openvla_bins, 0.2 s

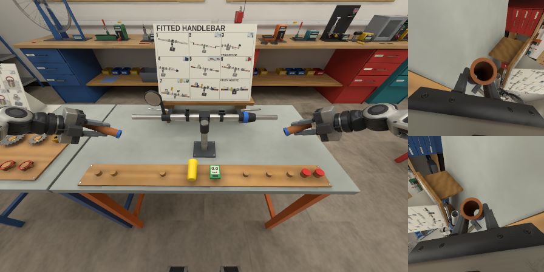R 373 -31 549, -54 10 83, 43 89 17, 31. L -393 -26 538, 55 7 83, 42 -88 -20, 31. Base. Head 0 46. Camera 1344, 0 -70 -72

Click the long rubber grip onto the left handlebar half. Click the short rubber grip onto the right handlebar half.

129 115 134 130 107 150 1 130 116 135 127 148 107 0 128 128 128 128 128
